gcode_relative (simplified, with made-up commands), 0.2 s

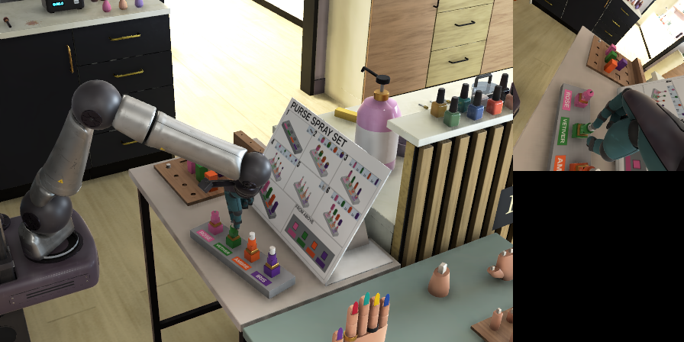R 469 -153 111, 1 1 -100, 19 98 2, 6, tips 15 29 125, 16 58 122, 6 43 74, -10 40 66, -21 39 59. Base. Camera -84 -1344 1033, 39 76 -51, 89 -45 1

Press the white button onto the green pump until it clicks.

G91 G1 X-0.3 Y1.3 Z4.3 A0.0 B0.0 C0.0 S10.9
M100 (index) -0.7 2.5 1.3
